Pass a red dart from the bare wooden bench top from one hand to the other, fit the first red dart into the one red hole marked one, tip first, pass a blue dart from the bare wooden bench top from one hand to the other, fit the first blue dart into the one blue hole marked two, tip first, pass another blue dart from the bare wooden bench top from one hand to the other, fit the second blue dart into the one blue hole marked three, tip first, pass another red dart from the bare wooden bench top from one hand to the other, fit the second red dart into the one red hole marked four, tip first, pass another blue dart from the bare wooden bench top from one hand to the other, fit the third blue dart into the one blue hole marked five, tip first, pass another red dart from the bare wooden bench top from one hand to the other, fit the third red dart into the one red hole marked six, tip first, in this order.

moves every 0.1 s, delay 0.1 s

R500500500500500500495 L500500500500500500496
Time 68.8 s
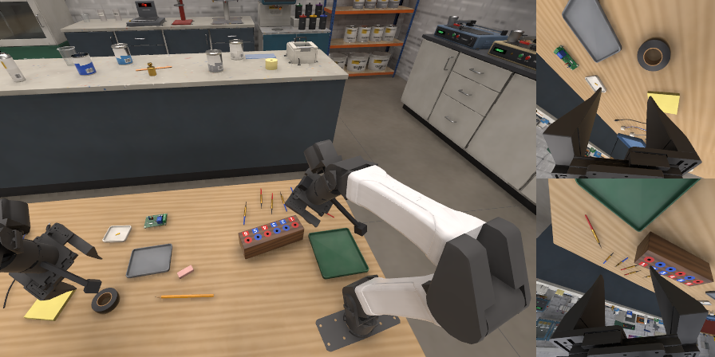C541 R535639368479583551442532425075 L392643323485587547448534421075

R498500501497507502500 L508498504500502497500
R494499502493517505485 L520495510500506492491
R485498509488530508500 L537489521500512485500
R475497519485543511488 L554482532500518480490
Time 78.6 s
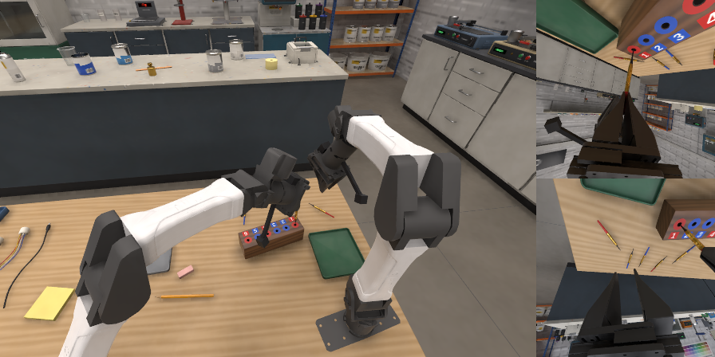C541 R545635385478591534415499447027 L526632367560555558430500572004

L503529506499500502500
L502527504498500502500
L499525502498500503500
L498518501
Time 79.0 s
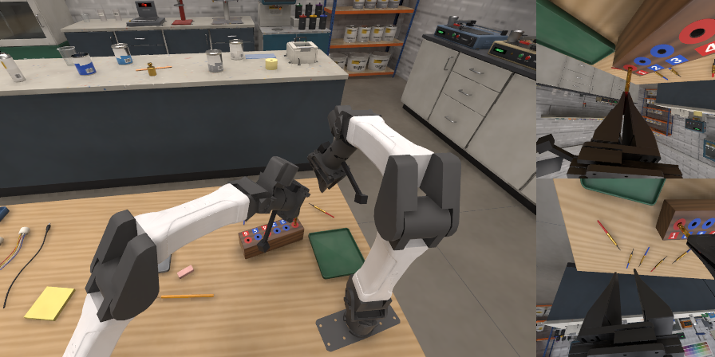C541 R545635385478591534415499447027 L526641368558559556430501572004

L498511501
hold
hold
R496502512502507500500 L499503501500500501510
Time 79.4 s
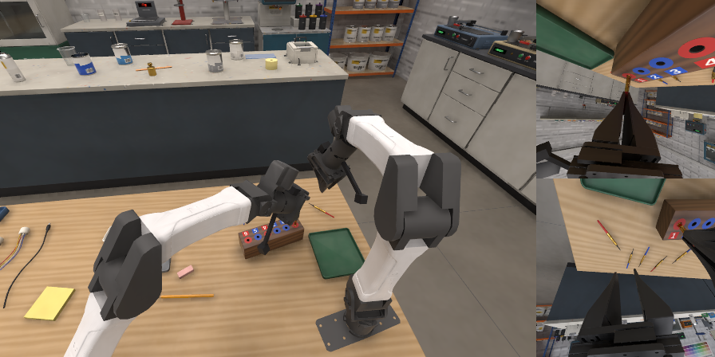C541 R545635385478591534415499447027 L526643368558559556430501572004

R493505525504516499500 L500499500500500500500
R484513541505525500500 L498497498
R475520553506532500500 L495494495499500501500
R465528557507533501500 L490487489497500502500
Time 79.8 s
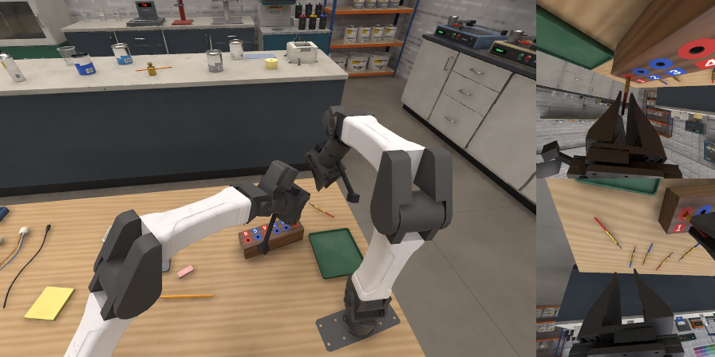C541 R542637390482591536410499456027 L526643368558559556430501572014

R460532556507532502500 L484478483496500501504
R462534548507525502500 L474469474491498498500
R469533538 L464466465486497494508
R481528525504511501500 L451469459481494491500
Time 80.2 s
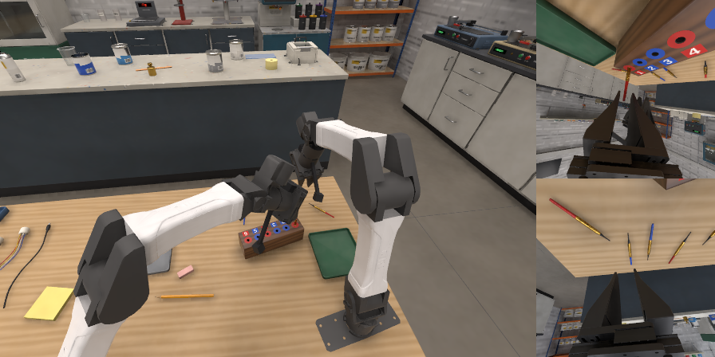C541 R530648403491591541402500478027 L522636364558560555430503571026

R491521514502506500500 L444475455479493490503
R498513508 L447484460481493492500
L458491469485494494500
L475496480
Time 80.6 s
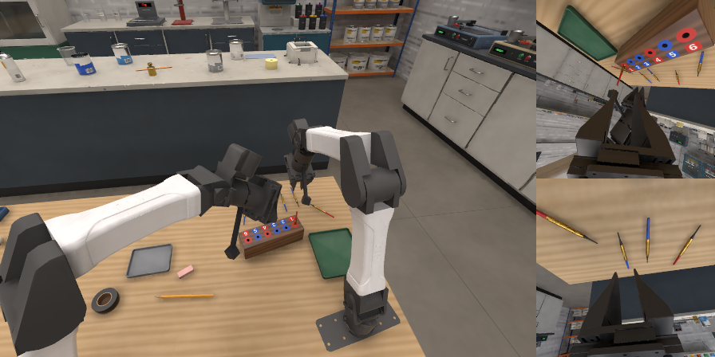C541 R527654406493590543401500484027 L504626353560563549426521564029

L488499488
R500501502500501500500
hold
R500501502
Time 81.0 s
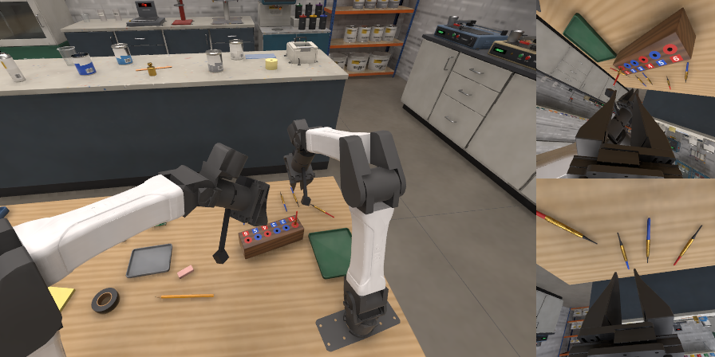C541 R527655407493590543401500484027 L501626351560564548425524561029

hold
R500501502
R500506507502500500500
R499512512503499501500
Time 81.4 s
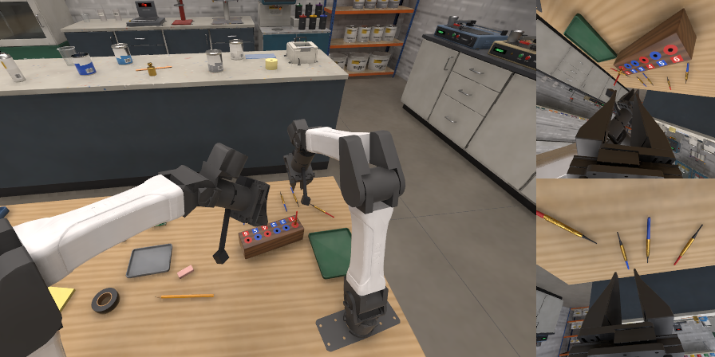C541 R527655407493590543401500484027 L501626350560564548425524561029

R498522515
R497530515502498501500
R497530513
R497527511501498501500
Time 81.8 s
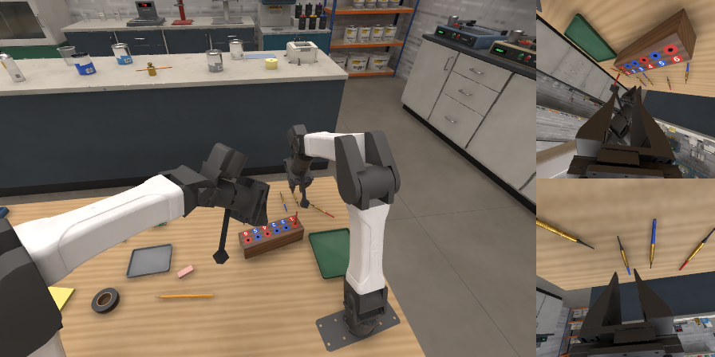C541 R527663409493590542401500484027 L501626350560564548425524561029

R497521507500498500500
R498516503
R498511501500499500500
R499507500500499500500
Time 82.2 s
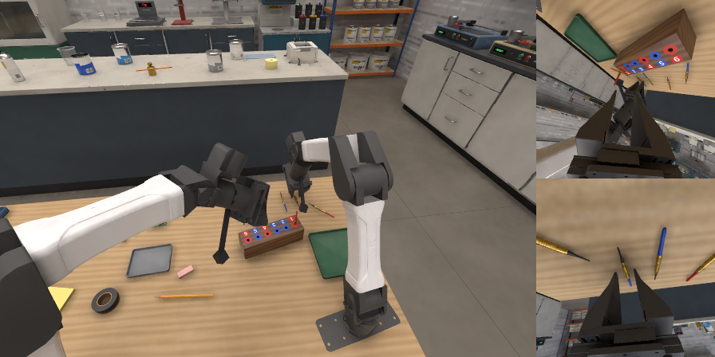C541 R526668410493591542401500483027 L501626350560564548425524561029

R499506501500499500473
hold
hold
hold
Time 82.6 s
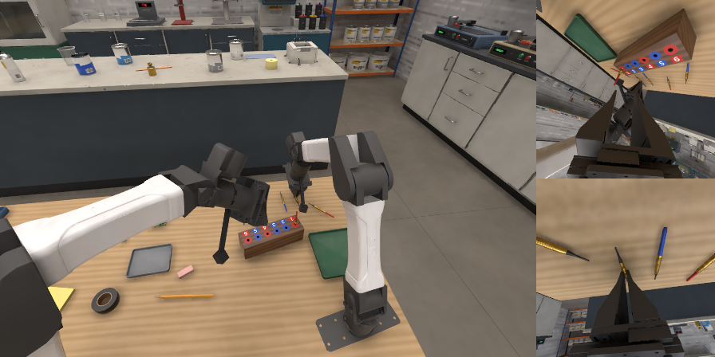C541 R526668411493590542402500483006 L501626350560564548425524561029

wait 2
R500495494497500499500 L501504495488497496500
R500483489496499499500 L501508496477493492500
R495466486497497500500 L501508503464487487500
R488452483499492502500 L497507510453481483500
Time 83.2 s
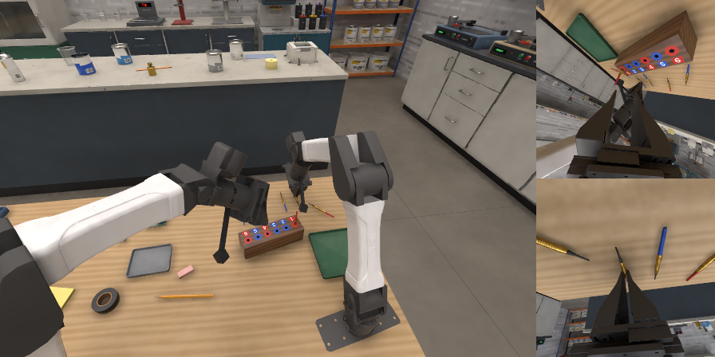C541 R526666410493591542402500482006 L501626352561565545424532557029

R474446480505483505500 L492504517446477480500
R461448474511474508500 L487502521442474478500
R450454459514465510500 L482500523441473477500
R446462446516459511500 L479499523441473477500
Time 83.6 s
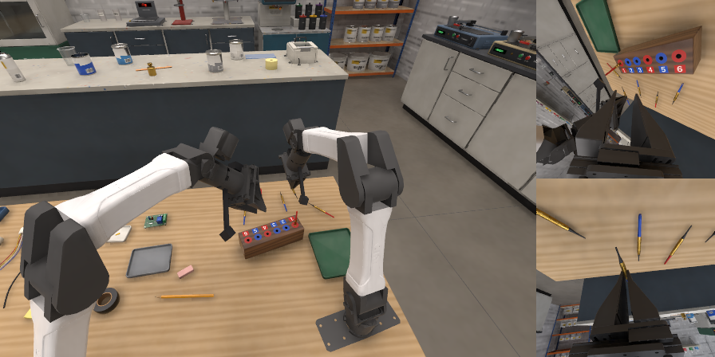C541 R519650405483587546405498469006 L498627363566568531425563521029

R447467437517456512500 L479499525449476479500
R452472433517457512500 L483502525459480482500
R463481440514464510500 L493505518473487487500
R475488453511474507500 L502506511484493492500
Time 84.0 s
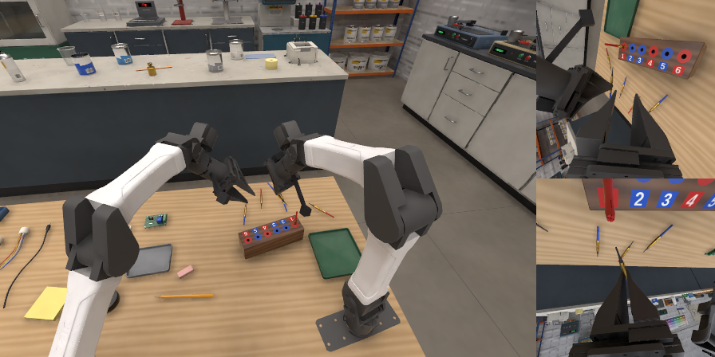C541 R506642387459579546421495438006 L492627374572566521437575480029

R485494472507484505500 L506502504493497495500
hold
hold
hold
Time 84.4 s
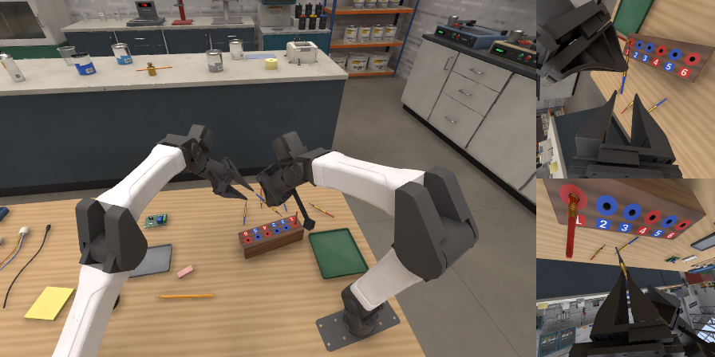C541 R501640374446574541437497423006 L492630376575564518443575466029

hold
hold
L509502506502499499500
L516508511504498500500
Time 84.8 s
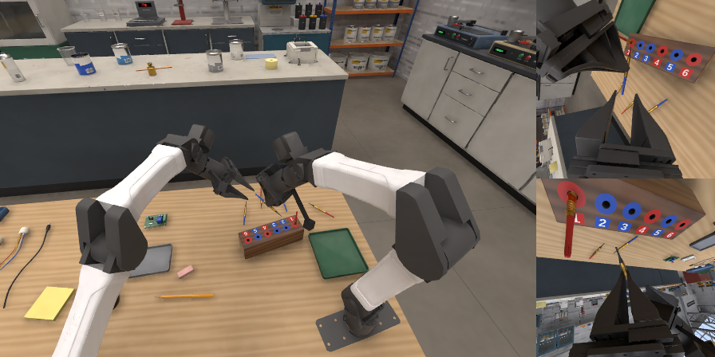C541 R501639375445573541437497422006 L492630377575564518444575466029

L523515511503498501500
L524520509502499501500
L519518507
L512513505500499501471
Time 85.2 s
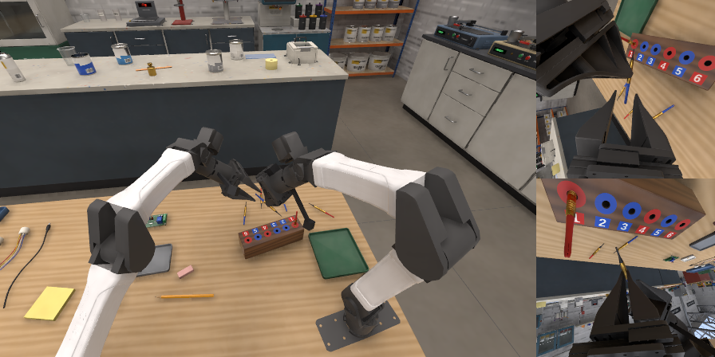C541 R501639375445573541437497422006 L498634378575564519443576468029

L507507504
hold
hold
hold
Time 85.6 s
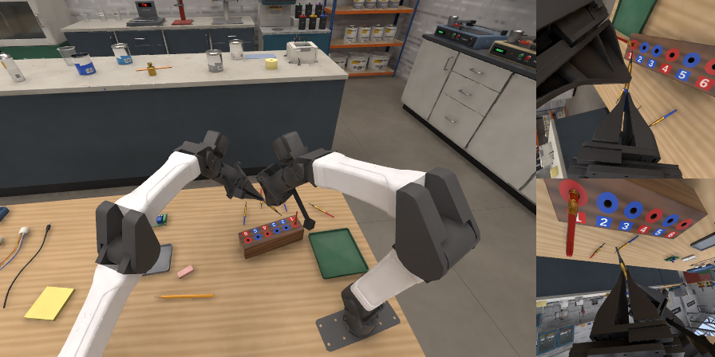C541 R501639375446573542437497422006 L500636378574564518443575468004

hold
R497498500501499501515
hold
R498498500
hold
R502497497500499500500 L500500502503500501500
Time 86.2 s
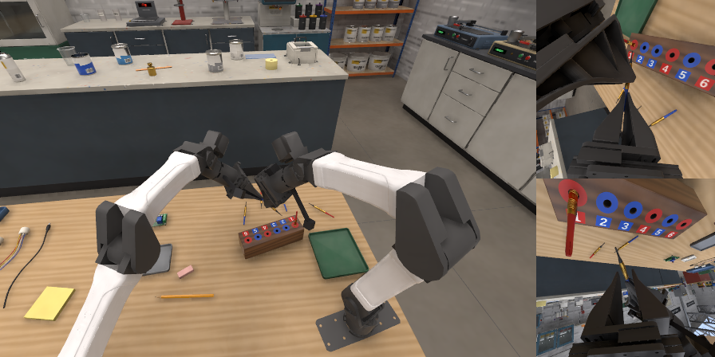C541 R500639375445573542437497422021 L500636378574564518443575468004

R508496492498498498500 L499498501506502504500
R520494491496500495500 L500495500515506508500
R535491493496504490500 L503490498527511514500
R549492501495509484503 L509487496537516520500
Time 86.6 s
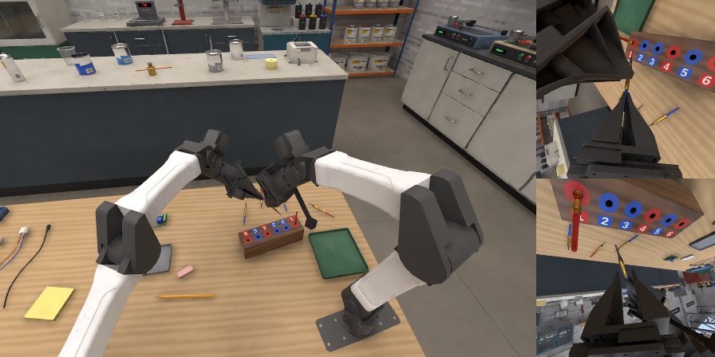C541 R504637374447574542436498423021 L501635378573565521439575476004

R561497510493513479500 L515479496547520523500
R570502518491516475505 L520473500554522525500
R574506521489517475500 L520471501557522526500
R568505518490515478500 L520467504559521527500
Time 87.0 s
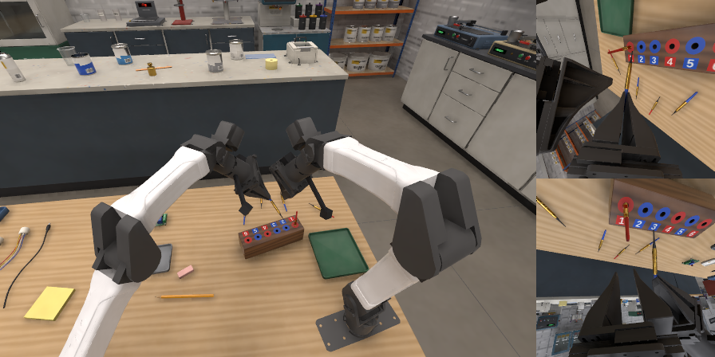C541 R520635381467583545426506434026 L508628373565568535424562520004

R553503514492512484500 L518466505560520527500
R536501508 L516467503557518526500
L514473498552516525500
R511501499498501496500 L513482493541513520500
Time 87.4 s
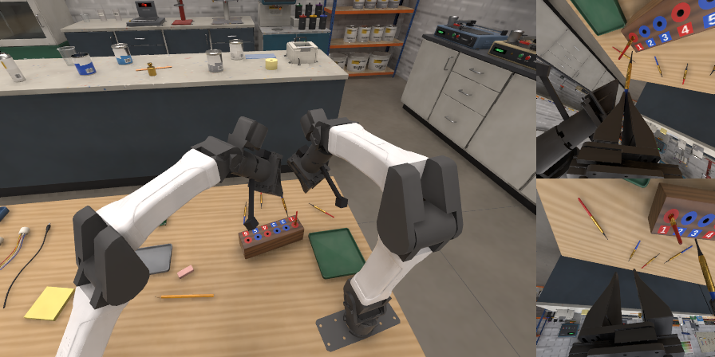C541 R532635386481588543420512441026 L514622369559563551422530555004

R505501497 L512496490527510515500
L509508492515507510500
L506517497507504507500
L504518500503502505500
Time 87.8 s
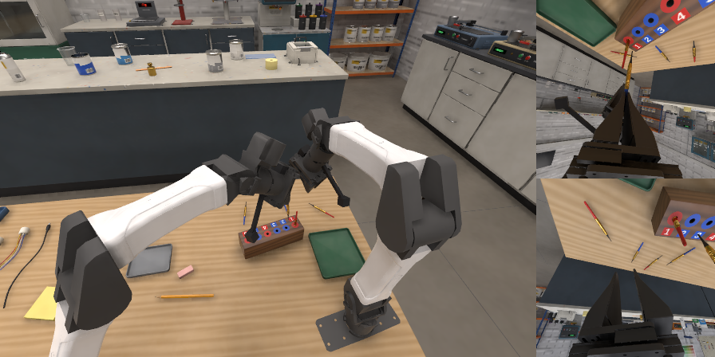C541 R534635386483589543420513442026 L518624363556559558427502568004

L503511504
L502507506
L501504505
hold
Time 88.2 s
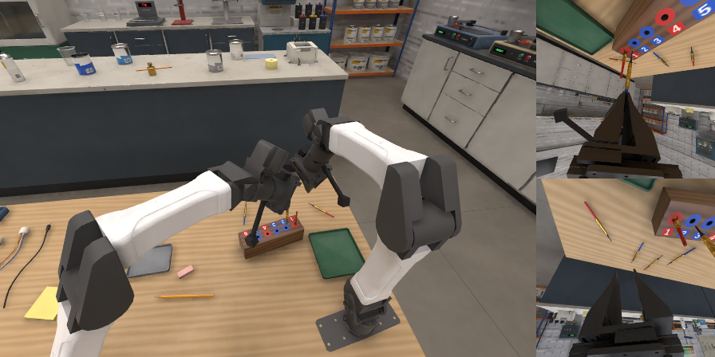C541 R534635386483589543420513442026 L518627363555560558428500569004

hold
L499504504500499501500
L498508503499499501500
L498513503498499502500
L499516502498499502500
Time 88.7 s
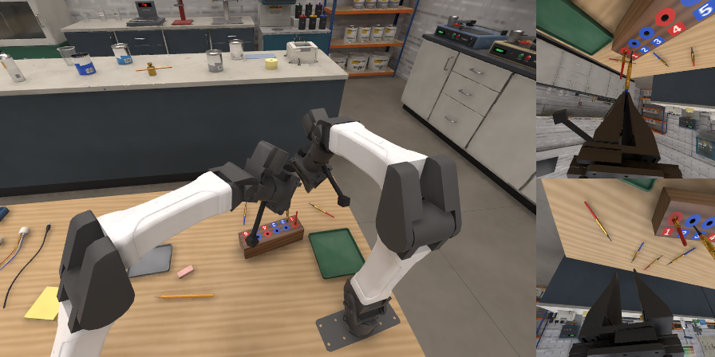C541 R534635386483589543420513442026 L518628364555560558427500569004

L501521504498500502500
L503525506498500502500
L504528506
L504529505499500502500
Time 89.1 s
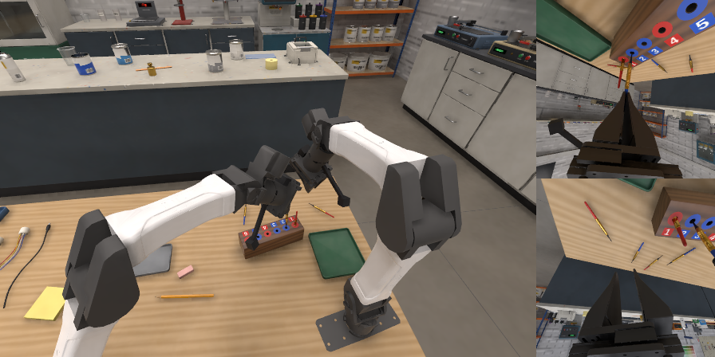C541 R534635386483589543420513442026 L518633364554562557427500569004

L502528502498500502500
L501524501498500503500
L500517501
hold
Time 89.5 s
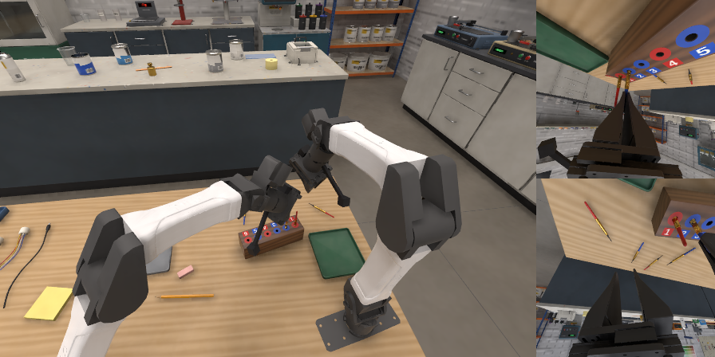C541 R534635386483589543420513442026 L519642364552566554427501569004

hold
R501500499500500499500 L499503501500500500510
R499500500500501500500 L499498500
R498500502500504501500 L497496498
